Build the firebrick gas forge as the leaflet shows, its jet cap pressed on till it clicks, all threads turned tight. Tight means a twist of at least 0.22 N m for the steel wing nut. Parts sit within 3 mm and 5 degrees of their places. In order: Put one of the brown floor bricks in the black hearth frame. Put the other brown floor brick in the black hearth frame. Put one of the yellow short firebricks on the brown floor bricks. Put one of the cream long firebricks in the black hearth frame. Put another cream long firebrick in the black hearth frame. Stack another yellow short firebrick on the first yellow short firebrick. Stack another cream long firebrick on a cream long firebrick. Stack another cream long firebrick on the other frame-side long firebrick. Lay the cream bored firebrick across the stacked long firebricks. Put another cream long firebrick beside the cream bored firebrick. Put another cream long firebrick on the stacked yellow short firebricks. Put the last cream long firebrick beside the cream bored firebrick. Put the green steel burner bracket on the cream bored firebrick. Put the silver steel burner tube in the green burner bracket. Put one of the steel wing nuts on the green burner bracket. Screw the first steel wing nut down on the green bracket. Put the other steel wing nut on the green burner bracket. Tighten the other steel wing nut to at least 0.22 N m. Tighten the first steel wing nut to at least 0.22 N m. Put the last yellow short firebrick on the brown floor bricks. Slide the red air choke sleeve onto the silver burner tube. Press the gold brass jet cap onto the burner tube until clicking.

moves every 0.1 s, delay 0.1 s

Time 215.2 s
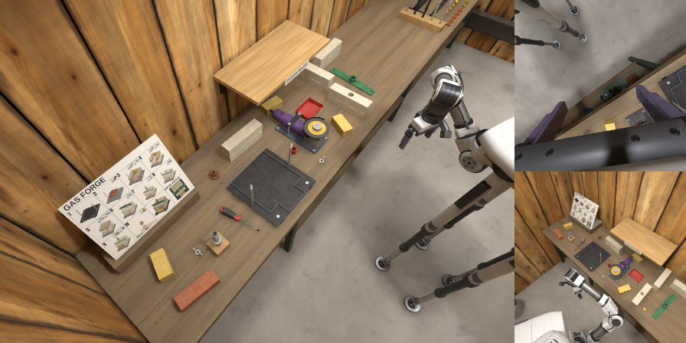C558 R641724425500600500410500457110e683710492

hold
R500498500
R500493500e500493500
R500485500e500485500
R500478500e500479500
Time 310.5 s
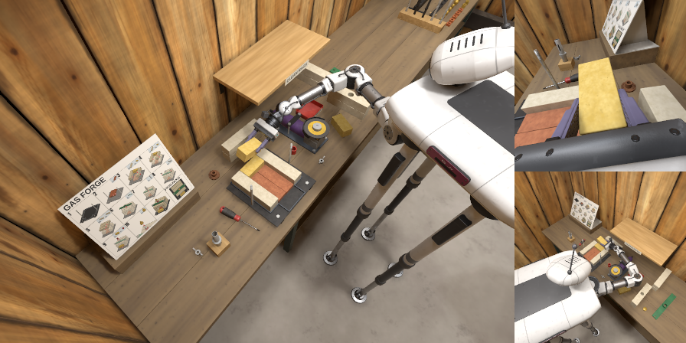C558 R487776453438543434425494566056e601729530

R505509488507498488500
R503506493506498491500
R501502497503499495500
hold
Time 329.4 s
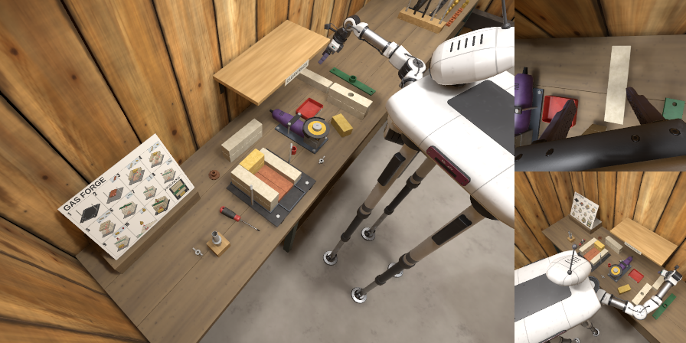C558 R578768602456590504542517589081e663731533

R483540532494517491500
R486535523496515491500
R489529515497512492500
R493518507499507495500
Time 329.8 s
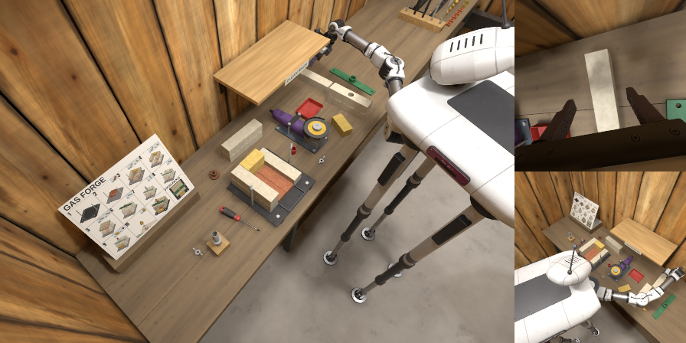C558 R572783612468595505562517576081e644733537

hold
hold
hold
hold
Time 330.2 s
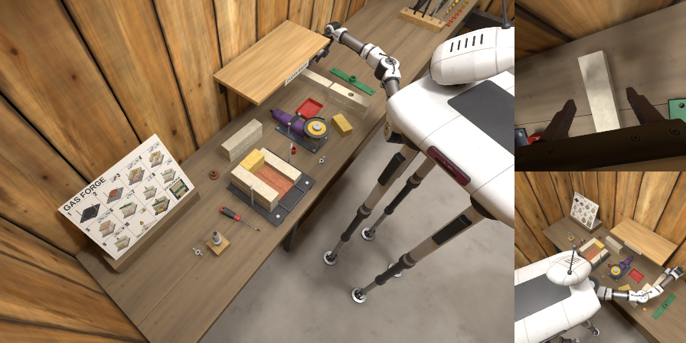C558 R571785613470595506564516575081e643733537

hold
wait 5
R507515490500499499500
R513530480
R512536481
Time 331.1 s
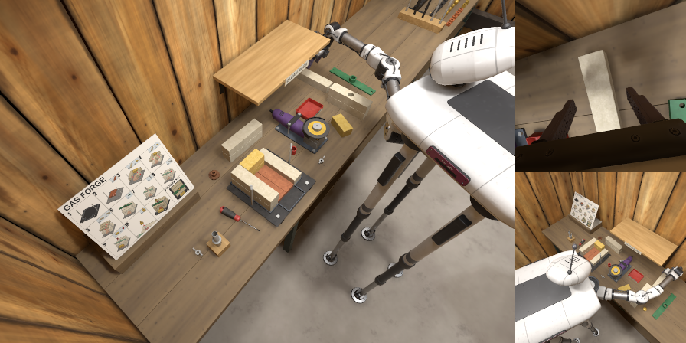C558 R573789610471596506564515576081e649736536

R505533487499499500500
R499527493
R497519498
R498510500
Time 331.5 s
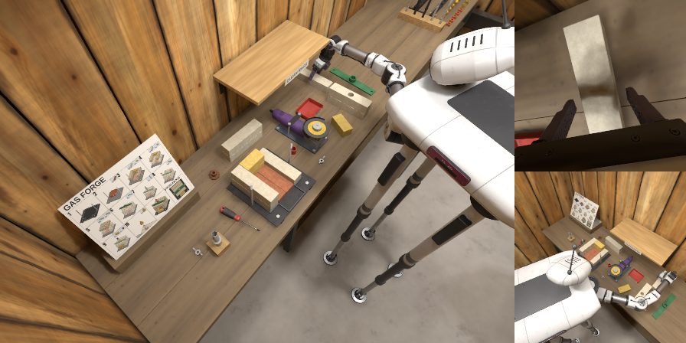C558 R575802605471596505563515576081e652742535

hold
hold
R500499500500500500463
hold
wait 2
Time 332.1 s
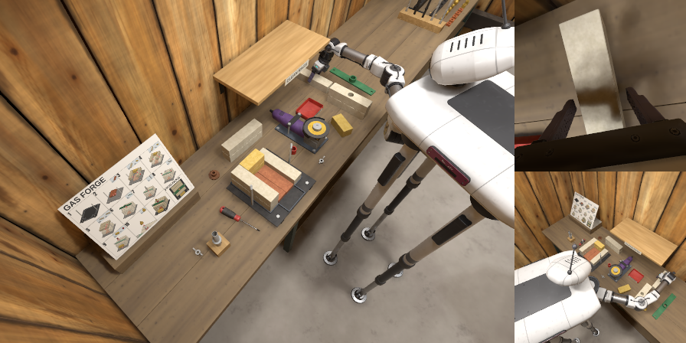C558 R575803605471596505563515576081e652742535

hold
hold
hold
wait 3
R500492501
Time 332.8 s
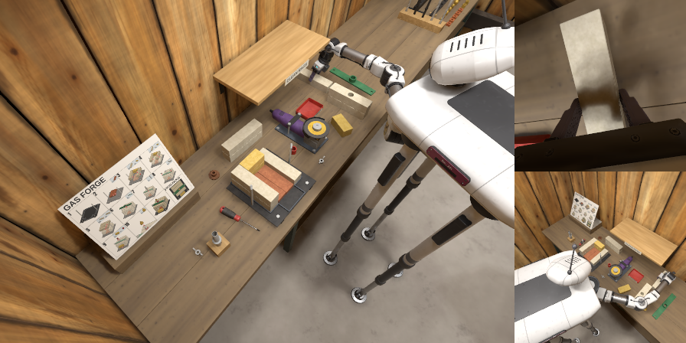C558 R575803605471596505563515576059e652742535

R500483500500499501500
R502469499501494503500
R506459498502489504500
R510454495502485506500
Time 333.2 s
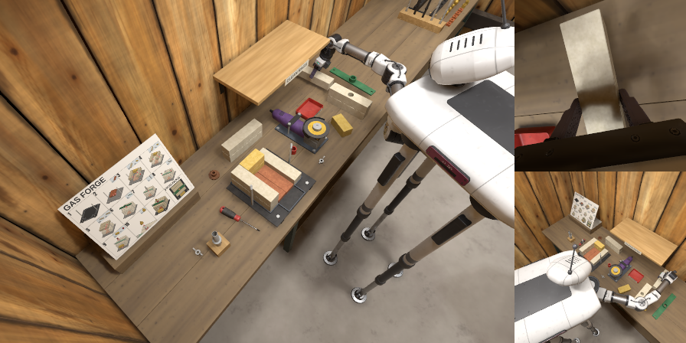C558 R576793605468595503556516581059e654738535

R513455489502483507500
R515458484503483508500e528496492
R516460480504483508500
R516463474504483508500
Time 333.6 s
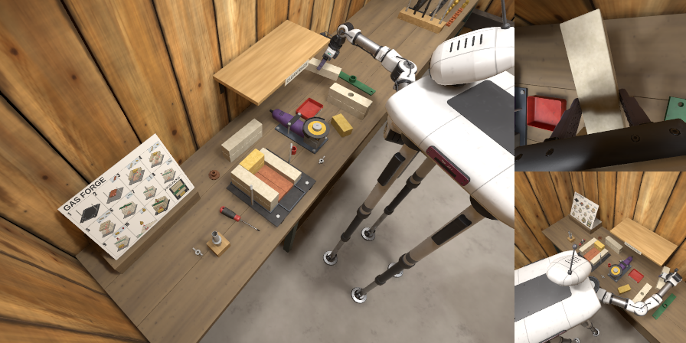C558 R582775599458591498532517593059e665735532

R515465468504483508500
R513468465505484508500
R511470463506484507500
R508472461506483506500
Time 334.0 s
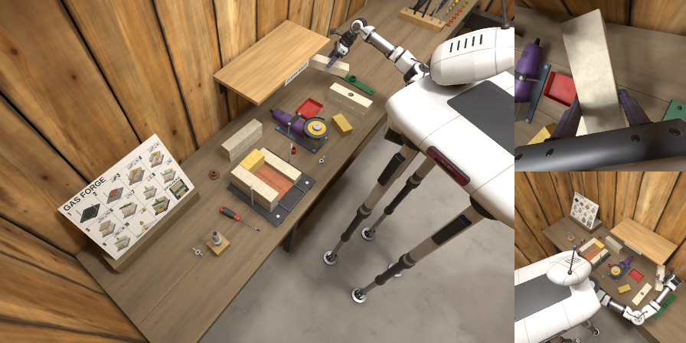C558 R588762585449586494507511599059e679735526

R506474460507483506500
R502477459508483504500
R498480458508483503500
R493484458508483501500
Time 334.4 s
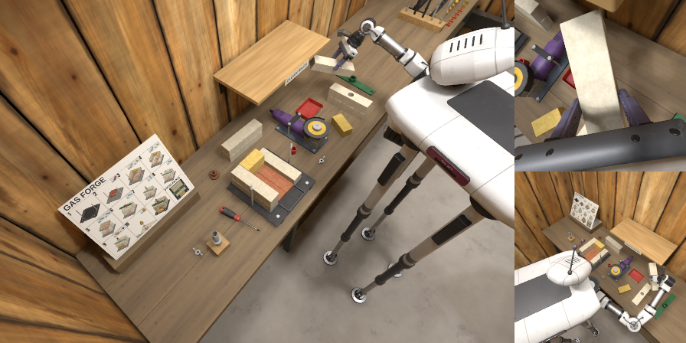C558 R589752567447584490481499598059e687736522

R490487458508484500500
R487489457509483499500
R485489457509483499500
R481489458508483498500
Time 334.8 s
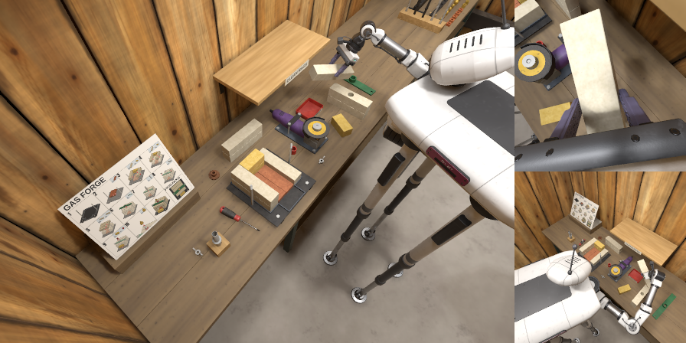C558 R584748549451586489458487590059e688734521

R478490459508483498500
R476491459508483497500
R475492458507483497500
R474492458507483496500
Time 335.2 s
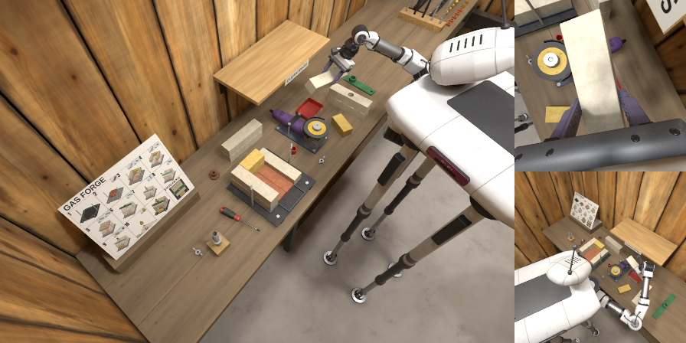C558 R574745531458590488436480574059e681728525

R473493459507483496500
R472494459506483496500
R471494459506483496500
R471495459506483495500
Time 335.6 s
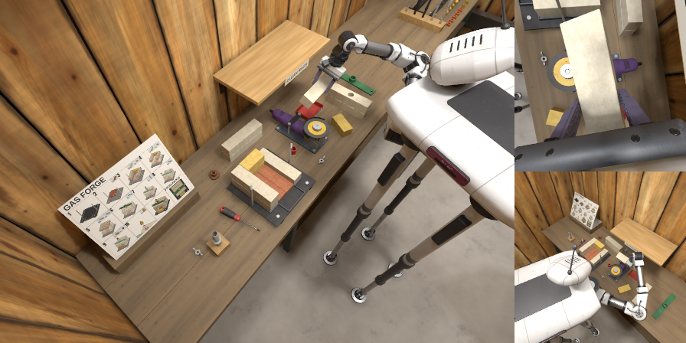C558 R562742513467594487418478553059e665719531

R471496459505483495500
R471497460504483495500
R470497461504482495500
R470497461504482495500
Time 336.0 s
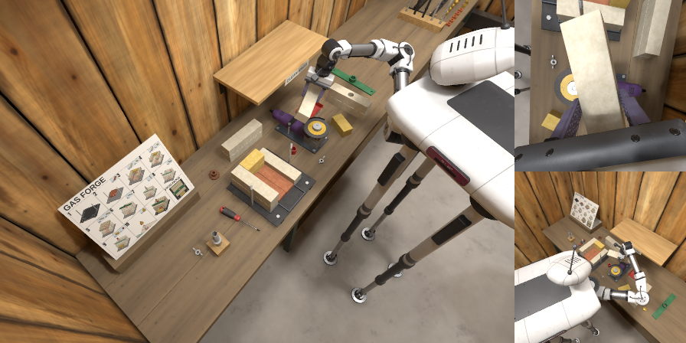C558 R549742496478597487406483528059e643711534

R471498461503482495500
R472499462502483495500
R472500464502483495500
R471501465502482495500
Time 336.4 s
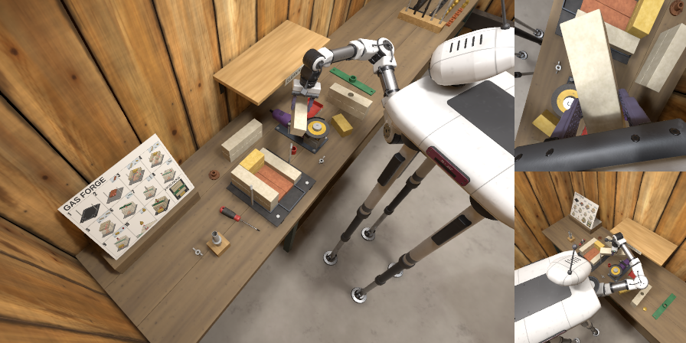C558 R537742480490599487401490502059e619706531

R472502465502482495500
R474503467501482495500
R475504469501482495500
R475506471500482494500
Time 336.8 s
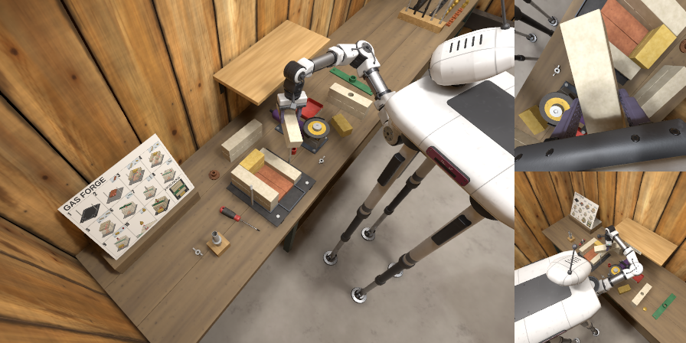C558 R526744465502599488403499475059e597705523

R476507471500482494500
R481511475500482495500
R486516479500482495500
R489520481499483494500
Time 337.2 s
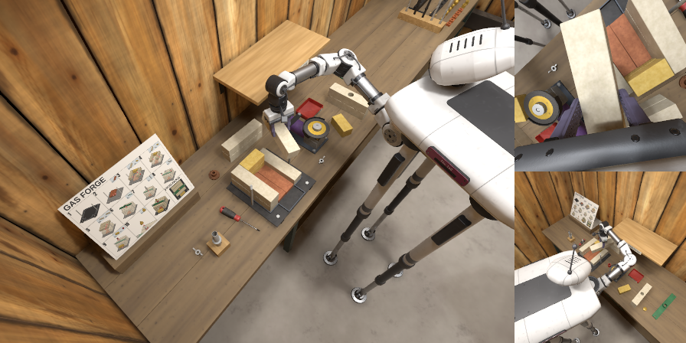C558 R517749454514599490414507450059e581708513

R491523483499483494500
R499530488499483494500e485505488
R507535495499485494500e493505495
R510532499499488494500e496509499
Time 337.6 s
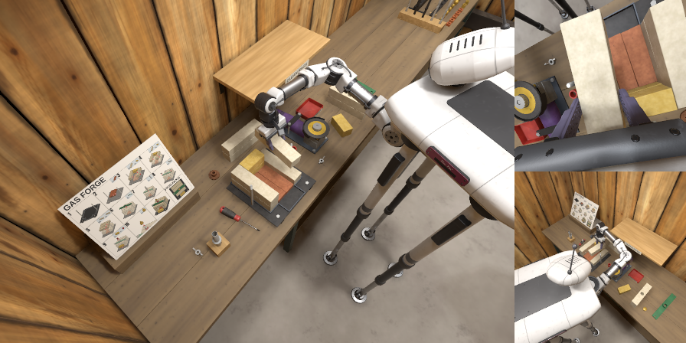C558 R517762449525597494430513430059e573713508

R508525500499491495500e496513500
R504513499500495498500
hold
R500498500500500500500
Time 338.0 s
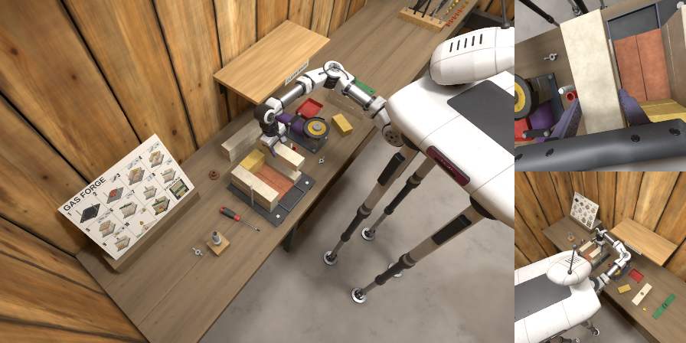C558 R519770449529596496437516424059e572716508

hold
hold
R500500500
R500504500499500501500
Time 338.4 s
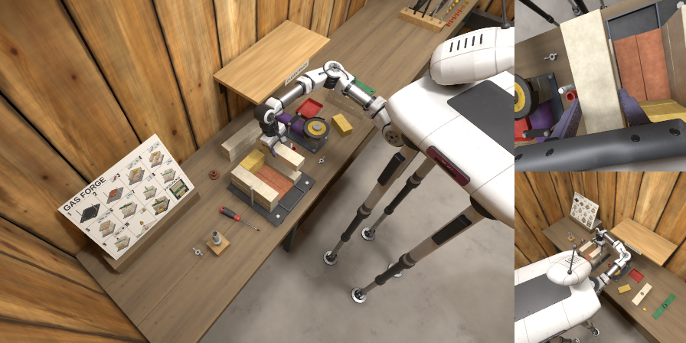C558 R518770449529596495437516424059e572716508

R500515500
R500525500
R500529500
R500528500
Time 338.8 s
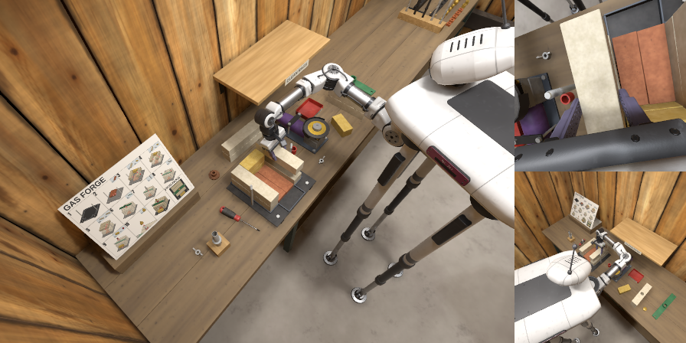C558 R518780449528596495437515424059e572722509

R500520500
R500512500
R500504500
hold
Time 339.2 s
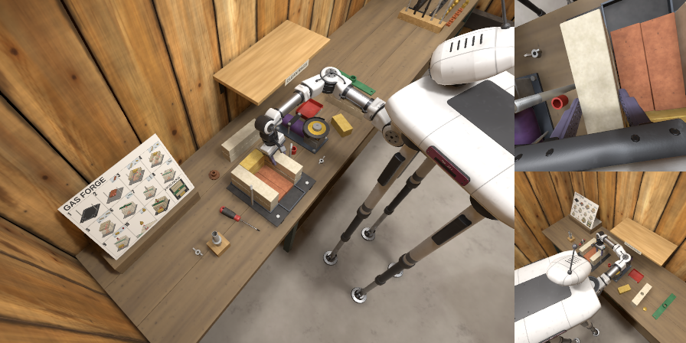C558 R518787449528596495436514424059e572725509

hold
R500500500500500499512
hold
hold
hold
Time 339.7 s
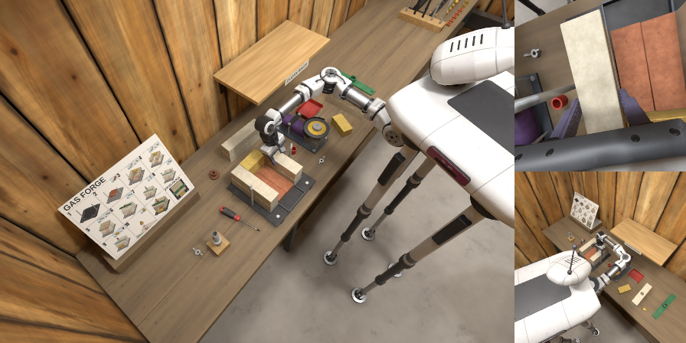C558 R518787449528596495437515424059e572725509

hold
hold
R500497500
R500483500
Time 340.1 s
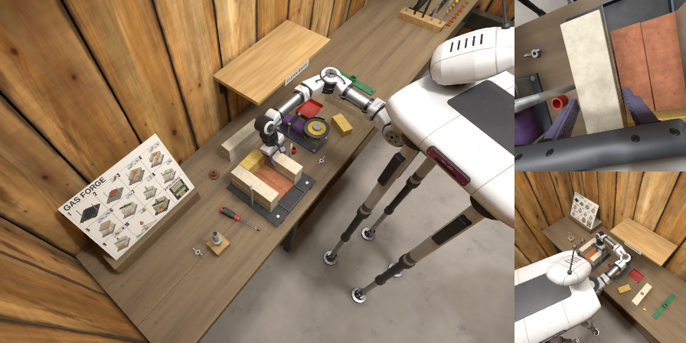C558 R518786449529596495437515424071e571725509

R500468502502501501500
R501467512508505505500
R504475524515511508510
R512483534518518510500
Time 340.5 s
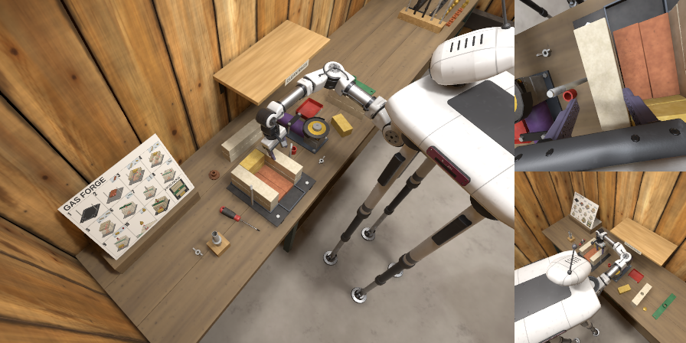C558 R519774454522597504430519431071e575715510

R522488539517524511500
R530492542513528510500
R533495542509530509500
R535497542506531508500
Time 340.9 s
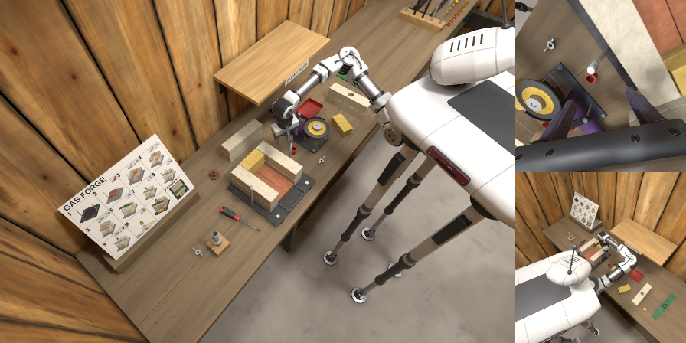C558 R530770472512598517407517468081e592704520

R537499541504532508500e554501526
R538500541503533508500e556508525
R538501541502533507500
R538501541501532506500
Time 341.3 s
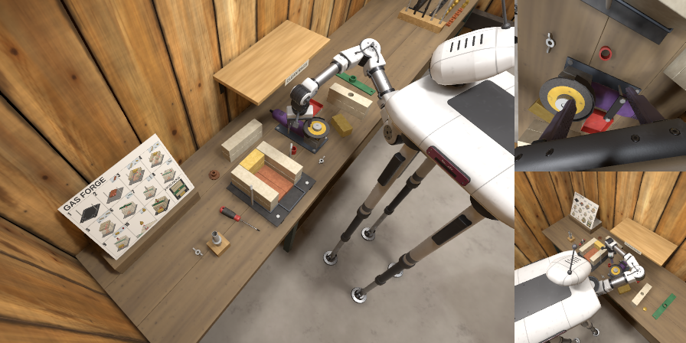C558 R546770490508598516401506516081e616704530

R538502541501532506500
R538502541501532506500
R538502541500533506500
R538502541500533506500
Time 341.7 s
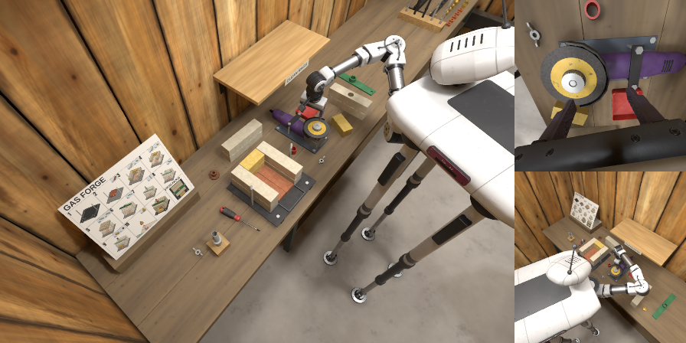C558 R562771507506599513420497560081e643704532

R538502541500532505500
R538503540499532504500
R537503540499533504500
R537503540499533504500
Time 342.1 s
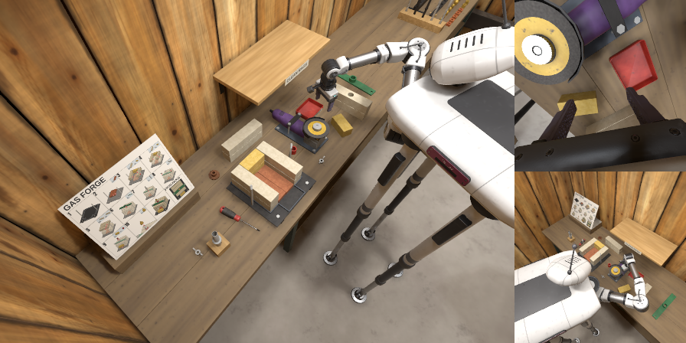C558 R578772525504599509458493591081e666705528

R537502540499533504500
R536502540499533504500
R535502540498532503500
R534502539498532503500
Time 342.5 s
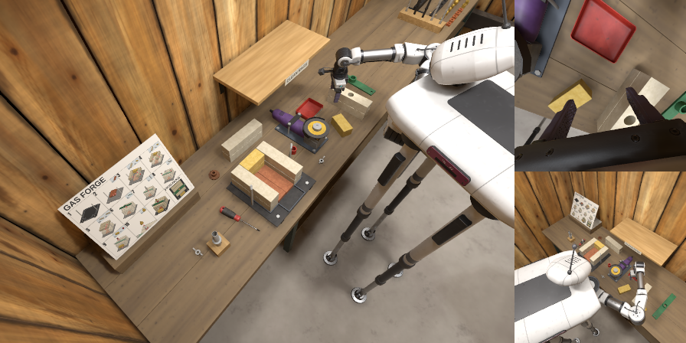C558 R594773542502600505506495600081e681707521

R532501537498532502500
R528499534498531502500
R523498530498529501500
R515497522499524501500
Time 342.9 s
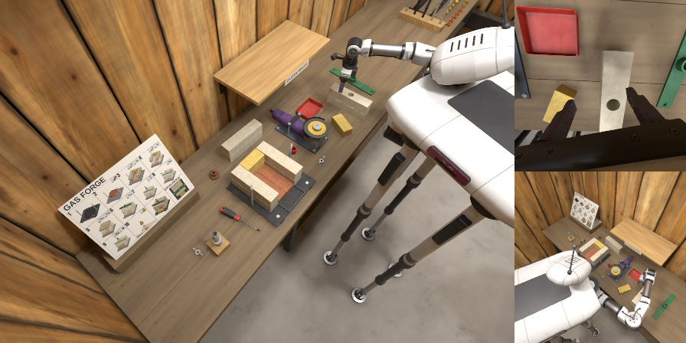C558 R606773557500600501550499586081e687708517

R508497514499517500500
R504498507500509500500
R501499503500503500500
hold
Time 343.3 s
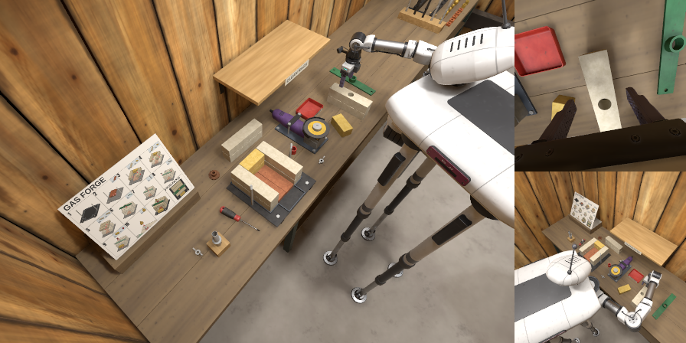C558 R608772561500600500564500577081e687707517

hold
R500500499
hold
R506507494
R517520485
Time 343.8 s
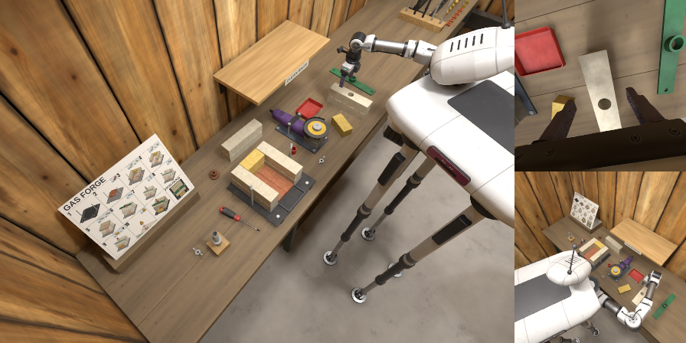C558 R608772561500600500564500577081e688707516

R522531480
R519535483e519517489
R512533489e511517495
R505526495e504514500
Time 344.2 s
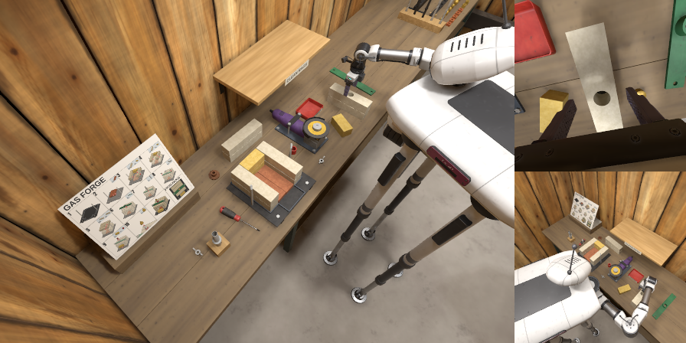C558 R617785554500600500564500577081e696714512

R501516498
R500507499
hold
R500500501
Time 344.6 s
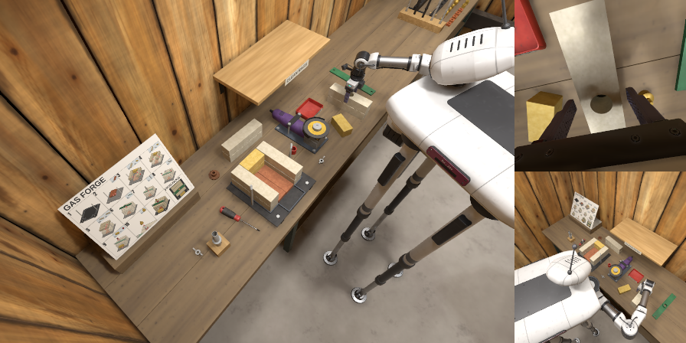C558 R617791553500600500564500577081e696716512

R500500501500500499463
hold
hold
hold
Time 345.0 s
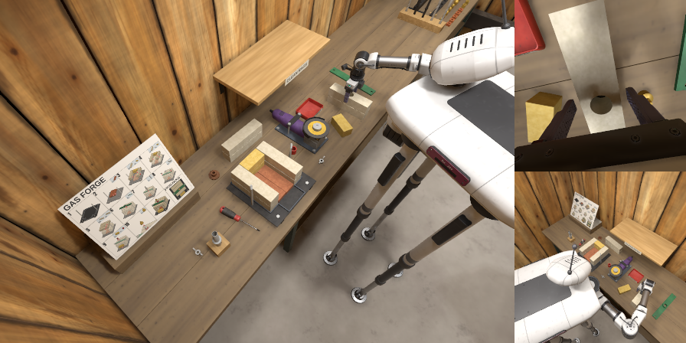C558 R617791553501600500564499577067e696716513

hold
hold
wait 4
R500492499
R499482499
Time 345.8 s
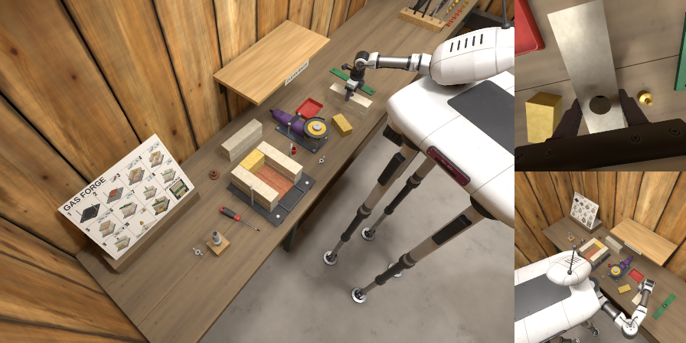C558 R617790553501600500564500577056e696715512

R496470495500497500500
R490462488500494501500
R482461480500491501500
R476464473500489500500
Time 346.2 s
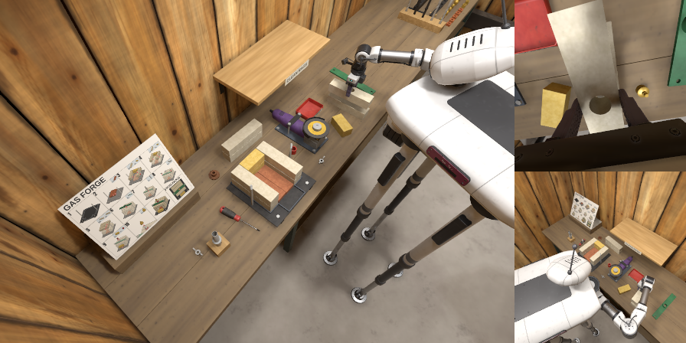C558 R613776548500600500557500582056e695708511

R472468468500488500500
R470472465500487500500
R468476463500487500500e484498513
R467478463500487500500e480507519
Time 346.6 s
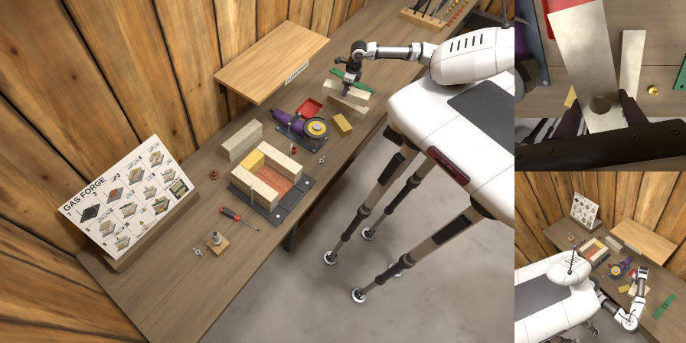C558 R601764533500600500541500591056e689703514

R466481463499488500500e475502519
R466483462499488500500
R466485461500487501500
R466486460500486501500e463498519
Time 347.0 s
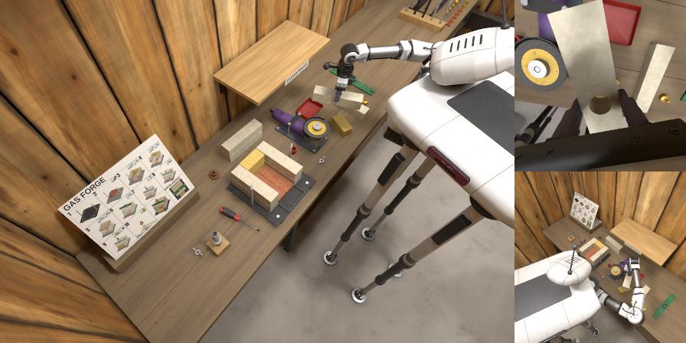C558 R586757517500600500523500597056e676701521

R465488460500487501500e457505522
R464489461500487500500e453500519
R465491461500487500500
R465491460500487501500
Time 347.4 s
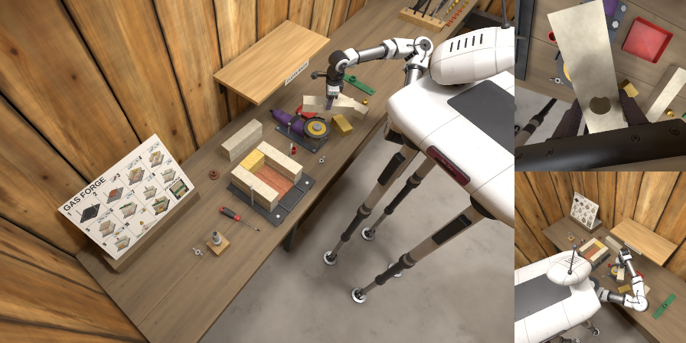C558 R571753500500600500504500600056e657701528

R465492460499487501500e444505511
R464493460499487500500e440509510
R464495460500487500500
R464495460500488501500
